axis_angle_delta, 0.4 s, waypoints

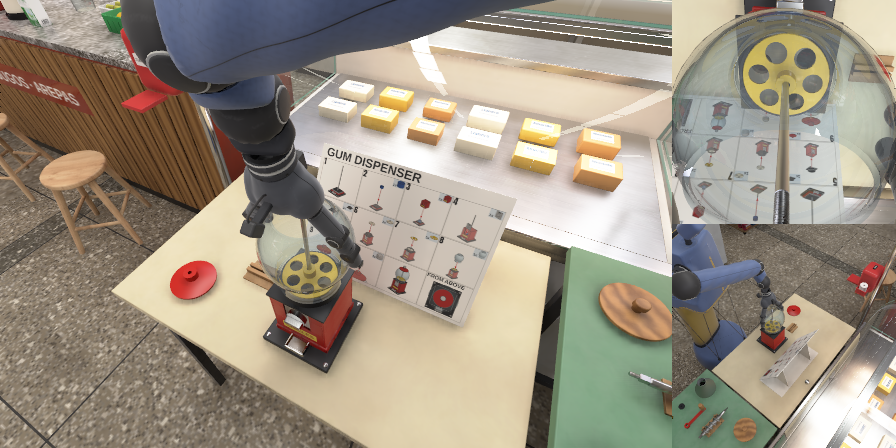R 659 -100 290, 19 -6 -98, 25 97 -1, 152, tips 0 -91 177, 15 87 179, -15 87 178. Base. Camera 328 -245 709, 65 18 -74, 24 -97 -2

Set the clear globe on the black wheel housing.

position: 0.0 0.0 -1.0; gripper: 14.1; thumb: 0.0 2.5 0.7; index: 0.0 -2.1 0.5; middle: 0.0 -2.6 0.6
base: 0.0 0.0 0.0
